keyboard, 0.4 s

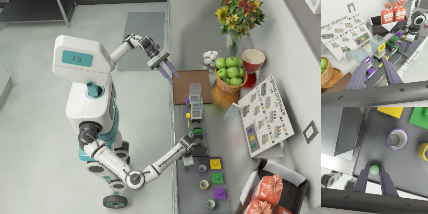R 89 1341 608, 0 100 0, 18 0 -98, 29. L 40 1037 1001, 63 58 -53, -64 0 -77, 45. Base. Camera 2283, -3 79 61, 100 4 0

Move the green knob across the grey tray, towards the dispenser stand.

R> f2 z16
